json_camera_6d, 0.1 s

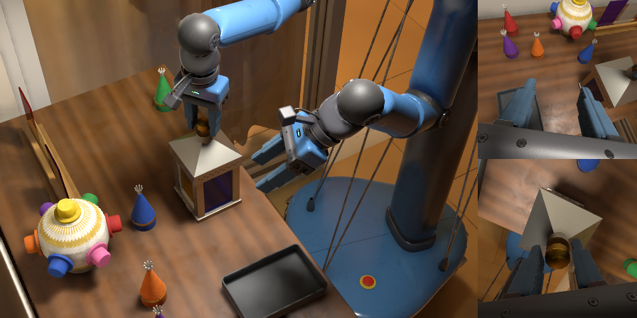R -70 -69 1410, 1 67 74, -92 -29 27, 37. L 44 23 1267, -70 52 49, -9 -74 66, 56. Base. Camera 1233, 0 -67 -75
{"right": {"position": [-0.070, -0.069, 1.410], "rotation": [-0.399, 0.683, -0.612, -0.917, -0.292, 0.271], "gripper": 0.037}, "left": {"position": [0.044, 0.023, 1.267], "rotation": [-0.707, -0.421, -0.569, -0.091, -0.743, 0.663], "gripper": 0.056}, "base": [0.000, 0.000, 0.000]}

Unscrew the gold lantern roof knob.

{"right": {"position": [-0.070, -0.069, 1.410], "rotation": [-0.398, 0.684, -0.612, -0.918, -0.291, 0.270], "gripper": 0.003}, "left": {"position": [0.044, 0.023, 1.267], "rotation": [-0.707, -0.420, -0.569, -0.091, -0.743, 0.663], "gripper": 0.056}, "base": [0.000, 0.000, 0.000]}
